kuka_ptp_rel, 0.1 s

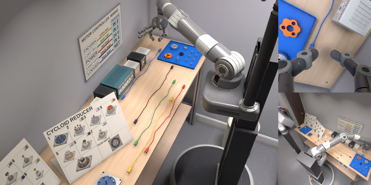R joints 30 73 -51 50 -94 -89 120, 581 -546 143, 14 6 -99, 96 25 15, 24, tips 0 -25 175, 30 125 157, 0 22 178, -30 125 157. Torso joints 871. Camera 126 1300 1346, 23 -70 -68, -96 -30 -1

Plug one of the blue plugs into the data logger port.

PTP_REL {A1 0.42, A2 1.85, A3 0.02, A4 -0.83, A5 0.47, A6 2.06, A7 1.64}
GRIP(23.9)
